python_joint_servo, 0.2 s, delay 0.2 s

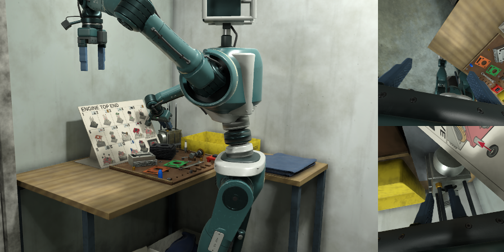R joints 73 65 -97 79 -131 94 -51, 423 -591 946, -20 -69 -69, 96 -28 1, 30. L joints 141 43 -117 93 126 -98 45, 430 230 1283, 0 0 -100, 0 -100 0, 110. Torso joints 479. Base. Camera -189 1443 1330, 23 -96 -18, -97 -24 2
right.servo_j([1.278, 1.129, -1.692, 1.377, -2.288, 1.643, -0.897])
right.gripper.move(0.030)
left.servo_j([2.464, 0.744, -2.048, 1.631, 2.202, -1.717, 0.777])
left.gripper.move(0.110)
torso.move(0.479)
base.move(0.000, 0.000, 0.000)

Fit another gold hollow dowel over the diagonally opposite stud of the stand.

right.servo_j([1.408, 1.200, -1.636, 1.480, -2.282, 1.797, -0.996])
left.servo_j([2.464, 0.745, -2.049, 1.632, 2.201, -1.716, 0.777])
